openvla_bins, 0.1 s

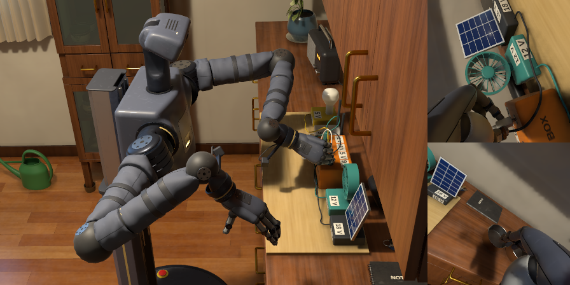R 89 215 1458, 4 83 56, 99 6 -16, 96, tips 15 -12 123, 21 106 124, 4 106 125, -13 107 122, -28 104 102. L 362 47 1901, 73 11 67, -55 -48 68, 1, tips 15 -36 124, 16 -58 126, 6 -45 63, -10 -43 56, -22 -42 51. Base. Camera 2130, -4 -83 -56

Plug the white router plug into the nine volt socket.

128 128 128 128 128 128 255 128 128 128 128 128 128 128 128 128 128 128 128 128 128 128 128 129 130 128 128 128 0 128 128 128 128 128 128 128 128 128 128 128 128 128 128 128 128 128 128
